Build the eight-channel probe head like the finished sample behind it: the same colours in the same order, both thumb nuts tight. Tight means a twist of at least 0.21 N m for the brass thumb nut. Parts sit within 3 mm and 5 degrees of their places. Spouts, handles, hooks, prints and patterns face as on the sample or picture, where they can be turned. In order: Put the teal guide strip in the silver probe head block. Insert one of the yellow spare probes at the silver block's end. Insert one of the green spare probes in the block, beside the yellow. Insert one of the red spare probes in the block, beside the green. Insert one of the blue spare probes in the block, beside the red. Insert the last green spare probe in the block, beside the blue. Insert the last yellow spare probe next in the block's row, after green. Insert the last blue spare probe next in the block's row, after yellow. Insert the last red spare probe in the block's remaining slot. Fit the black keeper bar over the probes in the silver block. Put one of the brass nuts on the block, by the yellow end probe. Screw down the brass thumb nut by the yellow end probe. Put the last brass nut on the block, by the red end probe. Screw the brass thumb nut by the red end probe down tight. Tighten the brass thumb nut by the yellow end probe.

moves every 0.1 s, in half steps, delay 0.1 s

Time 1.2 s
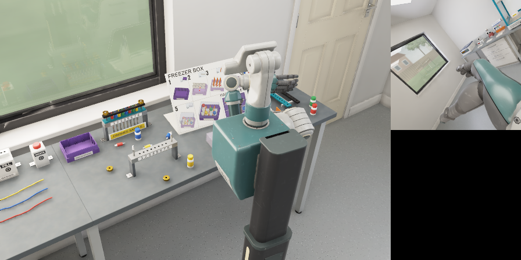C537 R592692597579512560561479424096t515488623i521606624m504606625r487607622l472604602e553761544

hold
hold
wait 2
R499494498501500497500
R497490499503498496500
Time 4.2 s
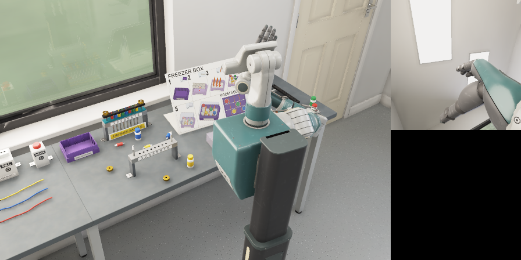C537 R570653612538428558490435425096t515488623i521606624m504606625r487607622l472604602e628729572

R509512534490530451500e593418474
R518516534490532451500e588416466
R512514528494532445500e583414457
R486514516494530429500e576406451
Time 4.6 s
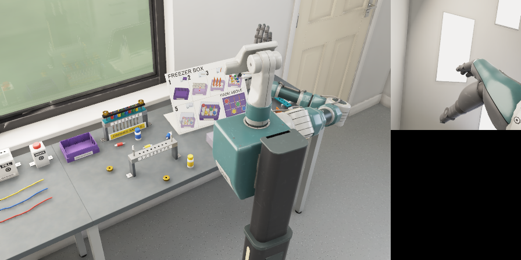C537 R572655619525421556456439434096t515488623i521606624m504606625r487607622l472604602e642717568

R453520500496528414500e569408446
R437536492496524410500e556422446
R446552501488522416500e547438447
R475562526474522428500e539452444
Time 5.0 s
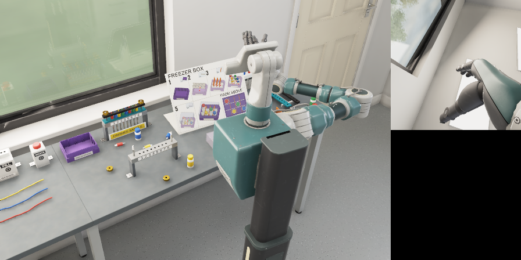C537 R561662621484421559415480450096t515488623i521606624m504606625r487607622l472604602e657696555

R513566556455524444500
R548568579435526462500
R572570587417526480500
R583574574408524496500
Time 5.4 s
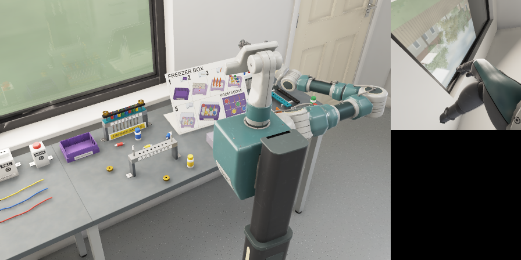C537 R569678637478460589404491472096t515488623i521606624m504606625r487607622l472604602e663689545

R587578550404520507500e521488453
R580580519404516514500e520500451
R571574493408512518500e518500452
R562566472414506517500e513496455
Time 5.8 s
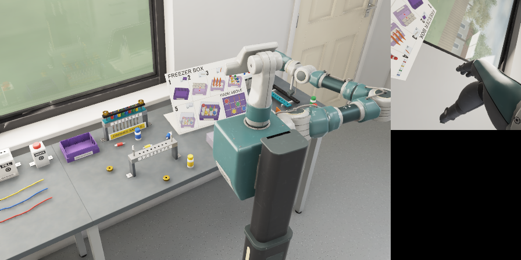C537 R587697644489523597404471496096t515488623i521606624m504606625r487607622l472604602e667687534

R564554462424504515500e514500452
R570542457437502508500e512506453
R589534458448504500500e511508452
R607534463460506492500e509510452
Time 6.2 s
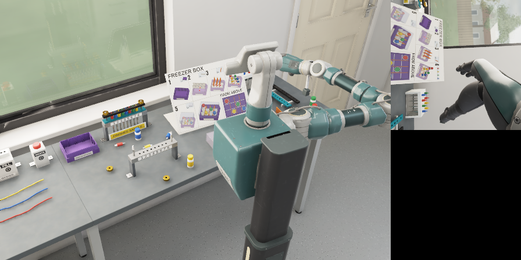C537 R601708636488561579406467512096t515488623i521606624m504606625r487607622l472604602e669687527

R624534465468508485500e508518455
R631538461470510482500e506520456
R630540455470510482500
R625542446469510484500
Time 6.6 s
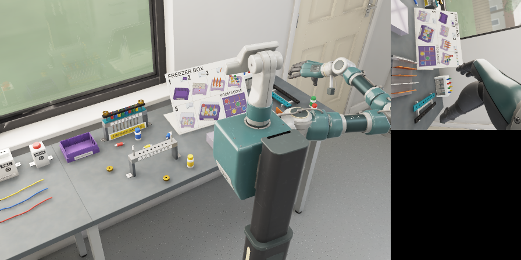C537 R630717627501580560405482525096t515488623i521606624m504606625r487607622l472604602e671690515

R617540439469510489500
R605540434469508492500
R594540429468506494500
R584542427470506498500
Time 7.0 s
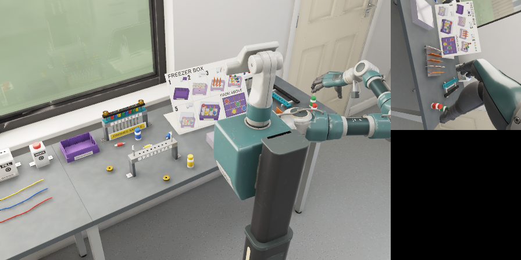C537 R654726612508591541406494533096t515488623i521606624m504606625r487607622l472604602e671688506

R572540426471506501500
R562538428474506502500
R552534430474504502500
R545532434475504504500
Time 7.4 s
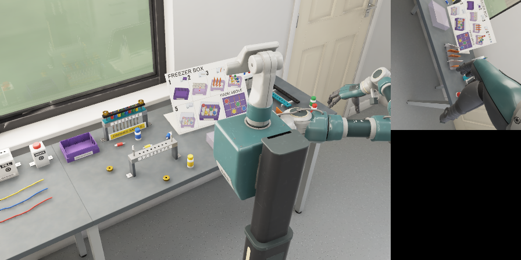C537 R667735596508597523407499537096t515488623i521606624m504606625r487607622l472604602e671686500

R536530439478502505500
R528528445480502506500
R522524450483502507500
R518520457485502506500
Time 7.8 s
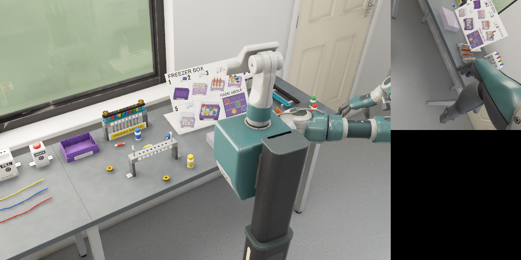C537 R674741584504600509408500539096t515488623i521606624m504606625r487607622l472604602e670685497

R512516462487500505500
R509512470490500503500
R507510478493500504500
R502506486495500503500
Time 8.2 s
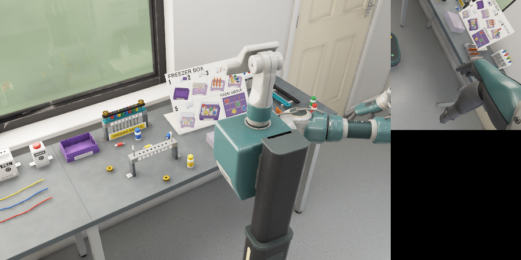C537 R677744577501600502408500539096t515488623i521606624m504606625r487607622l472604602e670685496

R498502492
R498500496
hold
hold
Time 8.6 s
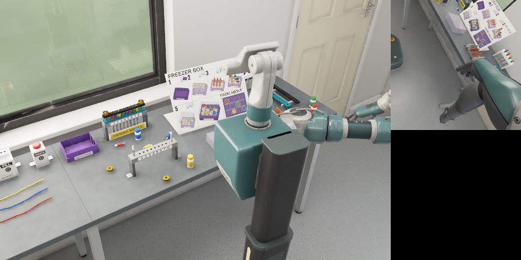C537 R677744576500600500408500539096t515488623i521606624m504606625r487607622l472604602e670685495

hold
hold
R496498500
R493498499
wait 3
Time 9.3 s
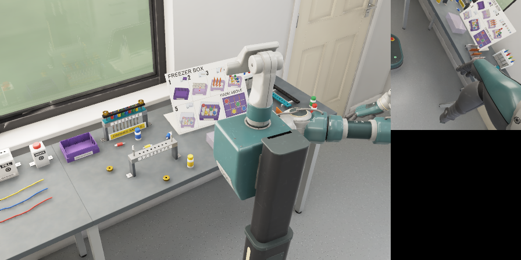C537 R677744576500600500408500539096t515488623i521606624m504606625r487607622l472604602e670685495

hold
Re503528505
Re504550503
hold
Re499558507
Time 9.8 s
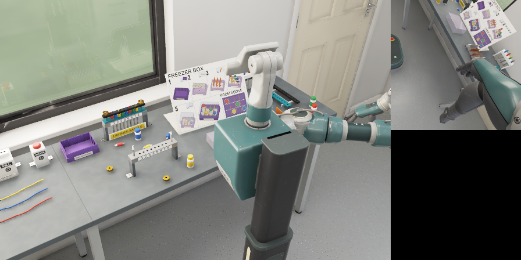C537 R677744576500600500408500539096t515488623i521606624m504606625r487607622l472604602e670691494

Re498566510
Re496566513
R498500501e495552512
Re494550514
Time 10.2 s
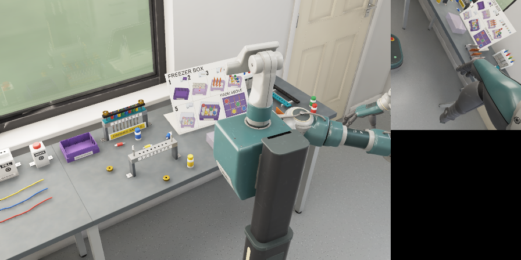C537 R676744576500600500408500539096t515488623i521606624m504606625r487607622l472604602e669704495

Re495542516
hold
hold
hold
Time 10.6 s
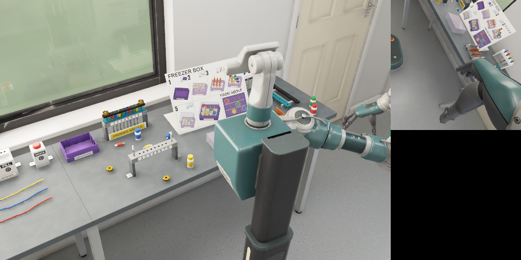C537 R677744576500600500408500539096t515488623i521606624m504606625r487607622l472604602e668709497

B500498502
B499495507
B499490513
B498485520
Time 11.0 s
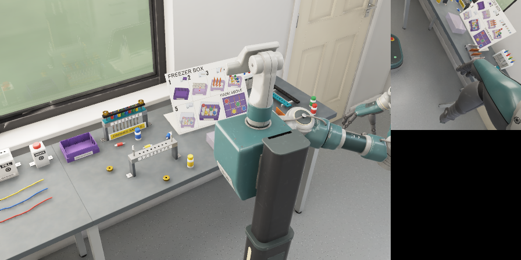C537 R676744579500600500407500537096t515488623i521606624m504606625r487607622l472604602e670709499

B498480526
B497475532
B497471537
B497467542
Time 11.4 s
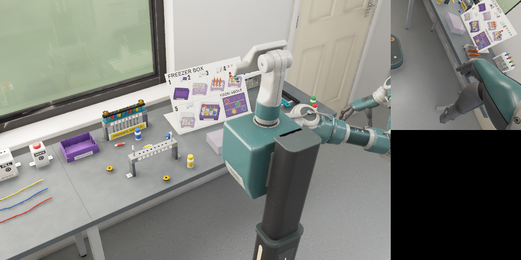C537 R677744592500600500404500529096t515488623i521606624m504606625r487607622l472604602e677709513

B497464547
B497461552
B497458555
B497455558
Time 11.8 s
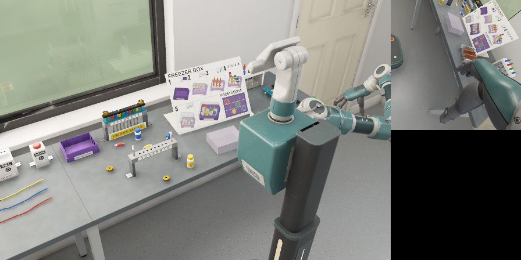C537 R674744614500600500401500515096t515488623i521606624m504606625r487607622l472604602e685709536

B497453560
B497452563
B497451564
B497450565
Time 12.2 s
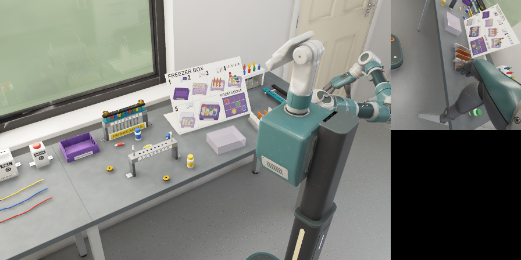C537 R666744641500600500400500497096t515488623i521606624m504606625r487607622l472604602e692709565

B496450564
B496451563
B496453562
B497454561
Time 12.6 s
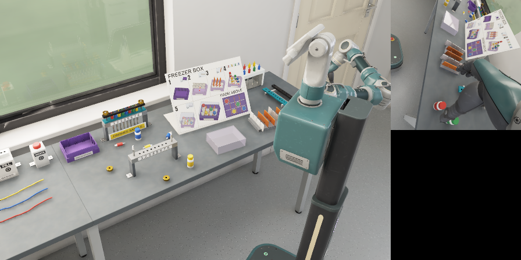C537 R654744666500600500402500479096t515488623i521606624m504606625r487607622l472604602e692709597

B497456558
B497458555
B497461551
B497464546
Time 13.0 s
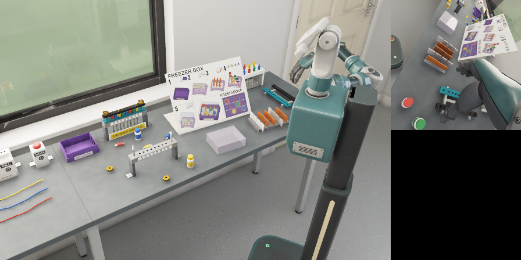C537 R638744686500600500407500463096t515488623i521606624m504606625r487607622l472604602e688709624

B497468541
B497472536
B498476531
B498481525
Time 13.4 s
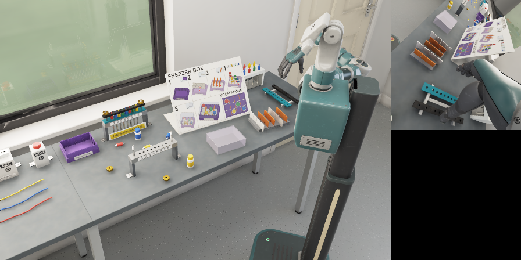C537 R627744698500600500412500453096t515488623i521606624m504606625r487607622l472604602e683709641

B498486519
B499491513
B499495507
hold
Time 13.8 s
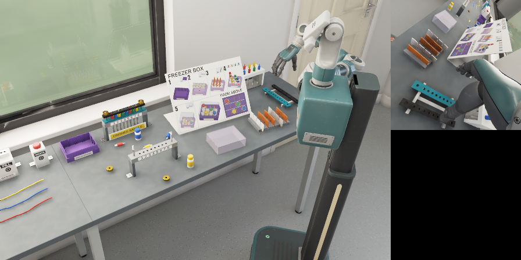C537 R622744702500600500414500450096t515488623i521606624m504606625r487607622l472604602e680709648

hold
hold
hold
hold
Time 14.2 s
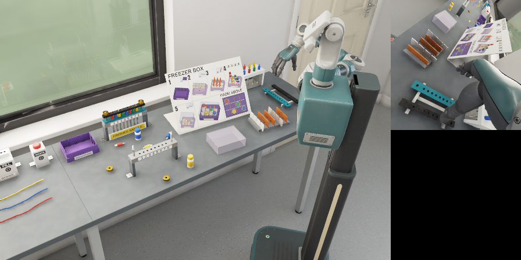C537 R622744702500600500414500450096t515488623i521606624m504606625r487607622l472604602e681709648

hold
Rr500497501
Ri501500500m501500500r500476499l501488505
Ri502500500m502500500r501442481l504457504
Ri502500500r502440455l507437481
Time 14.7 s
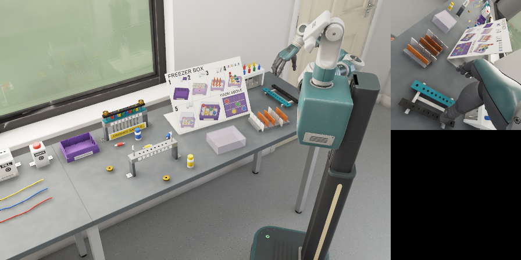C537 R622744702500600500414500450096t515488623i521606624m504606625r488600623l472602604e680709648

Rr503462450l506450456
Rr501489464l503477458
Rr501499486l500499475
Rr500500495l500501494
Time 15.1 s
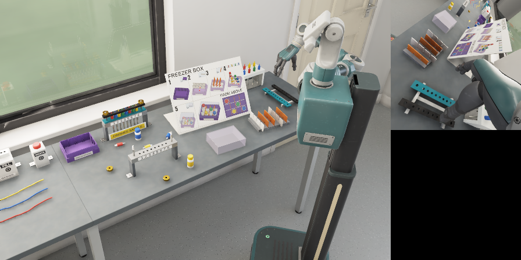C537 R622744702500600500414500450096t515488623i523606624m506606625r490540569l479538566e680709648

R497504499t500503501i501493501m500496500r500500498l500501496
R495518498t500509501i501487501m500490500
R491536500t500511501i500486501m500488500
R488554502t500512500i500488500m500488500l501500499
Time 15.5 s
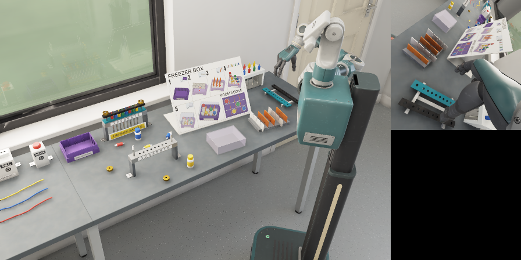C537 R621747702500600500414500450089t515494624i524595626m506600625r490540566l478539560e680710648

R484564504t500512500i500489500m500488500
R482570505500498500500t500512500i500489500m500488500
R482570505t500514500i500489500m500488500
R484568504t500512500i500495500m500489500
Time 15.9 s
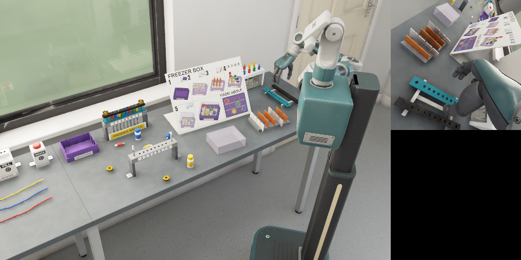C537 R619758703500600500414500449063t515507624i524583626m506586625r490540566l479539560e679712649

R486564503t500504500i500496500m501495500
R488554502t500503500i500498500m501496500e482518509
R489540501t499500500m500499500e484516508
R494520501t500509499i500494499m500495499r500501498l500500499e489510506
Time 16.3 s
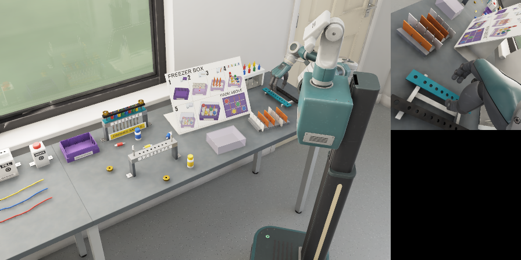C537 R616772705500600500414500449045t515516624i524576626m507577625r490540566l479539560e676715651

Rt500502500i500499500m500499500r500501500l500499500e493504504
Ri500501500l500499500
Rr500500501l500500501
hold
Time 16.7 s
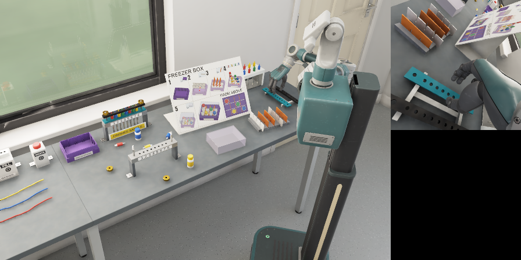C537 R615775705500600500414500449041t515519624i524575625m507575625r490541566l479538560e675716651

hold
R501506497
R501518497
R502528499
R499534498
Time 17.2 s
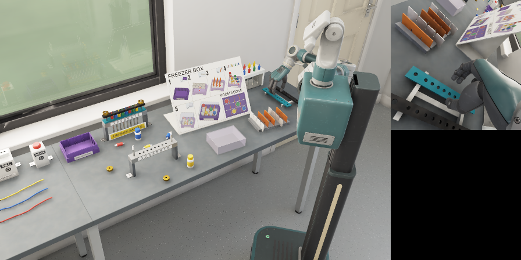C537 R616777705500600500414500449041t515519624i524575625m507575625r490540566l478539560e674717651

R497534499
R499530498
R499518498
hold
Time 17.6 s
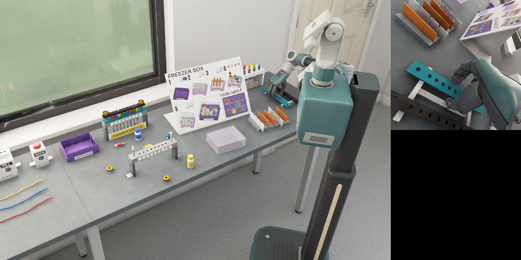C537 R616784705500600500414500449041t515519624i524575625m507575625r490540566l478539560e673719651

hold
R498500496
hold
Rt500504500i500496500m500496500
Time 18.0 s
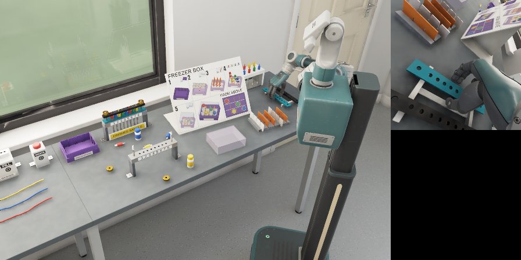C537 R616785705500600500414500449041t515519624i524575625m507575625r490540566l478539560e673719651

Rt500505500i500495500m500495500
Rt500505500i500495500m500495500
Rt500505500i500495500m500495500
Rt500504500i500495500m500495500
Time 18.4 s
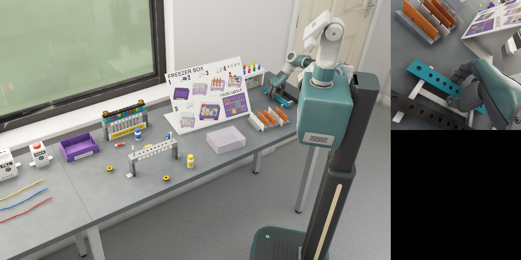C537 R616784705500600500414500449030t515524624i524569625m507569625r490540566l478539560e673719651

Rt500504500i500495500m500495500
Rt500501500i500499500m500499500
Rt500507498i499498499m500498498r500500499l501500499
Rt501513497i499496499m500496498r500500497l501500497
Rt501516496i499493498m499493497
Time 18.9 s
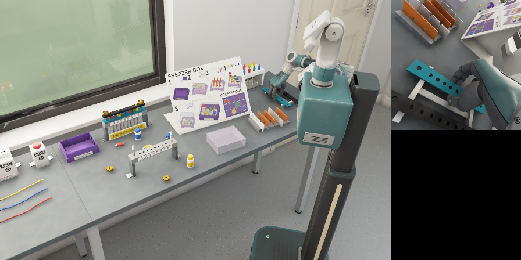C537 R616785705500600500414500449026t515526624i523567625m507567625r490540565l479539559e673719651

R499494498t501514497r500500497l501500497
R499478498i499492498m499492498r500500497l501500497
R499458498
R499432498t501514496r500500497l500500498
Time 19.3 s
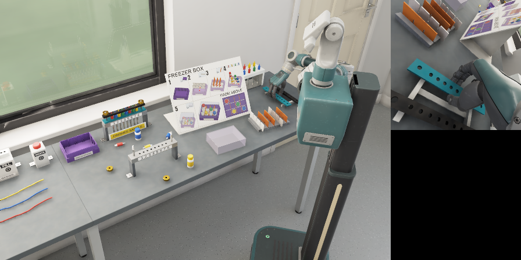C537 R616780705500600500414500449025t515526624i523567625m506567625r490540561l479539555e674718651

R498412496r500500497l500500498
R488398495
R477392490r500501497l500501498e500476509
R463394485e493480513
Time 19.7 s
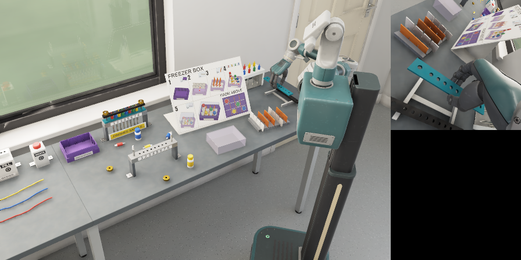C537 R614761705500600500414500449025t515526624i523567625m506567625r490540558l479539553e676712651

R452398482502502499500e489482514
R439404478502504499500e483480520
R433410474504506500500r500501499l500501499e480482522
R428418470508506503500
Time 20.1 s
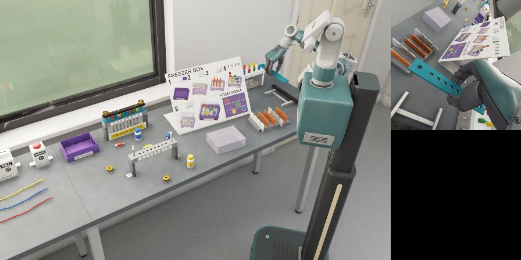C537 R602741701500600502413501451025t515526624i523567625m506567625r490541557l479540552e674708655

R423422468512506505500
R419426465517506507500r499501499l500501499
R416428465519506510500
R416432460521508514500e476492519
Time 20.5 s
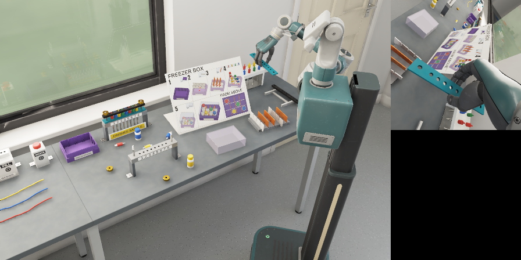C537 R588727695497599511411502455025t515526624i523567625m506567625r490542556l478542551e671706657

R416436460520508517500e473498518
R415438458516510519500
R413438457512510519500
R413442455506510515500
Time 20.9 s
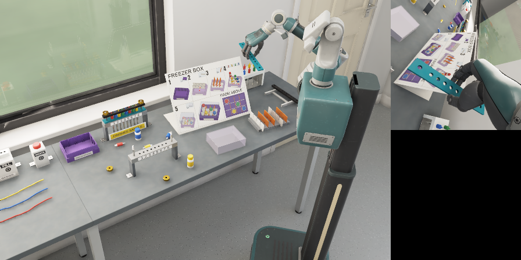C537 R567712687486596525408496462025t515526624i523567625m506567625r490542556l478542551e663703663

R413444455500512513500
R413446455496514513500
R413448450493514513500
R413452446491516514500
